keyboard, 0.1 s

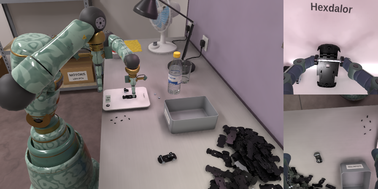R -126 322 551, 0 100 0, -12 0 99, 83, tips 0 -50 96, 0 49 97. L -49 582 857, 0 100 0, 13 0 -99, 25, tips 0 16 95, 0 -19 96. Camera 619, -1 56 83, 100 2 0

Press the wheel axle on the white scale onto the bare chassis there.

L> f1 w1 x14
